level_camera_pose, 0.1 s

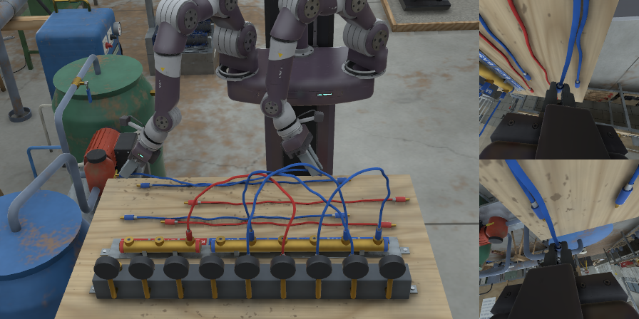R -381 1012 1431, -63 78 3, -11 -5 -99, 11. L 158 1011 1399, 50 83 -24, 34 8 94, 13. Base. Camera 1084, -3 57 82, 100 5 0
R405753608437578503489495401011 L539753600550583476534508594013 B500500500

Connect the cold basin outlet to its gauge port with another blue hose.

R408751605442582503486493401000 L542751597547585478529508595000
